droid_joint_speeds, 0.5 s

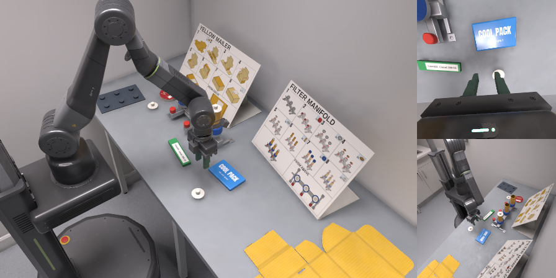R joints 25 39 97 0 44 -26, 438 -245 114, 0 1 -100, 1 -100 -1, 36. Torso joints 490. Base. Camera -38 -951 1087, 41 57 -71, 82 -58 0

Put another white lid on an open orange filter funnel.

[0.25, 0.20, 0.10, 0.00, -0.30, -0.25, 0.67, 0.000, 0.000, 0.000, 0.000]
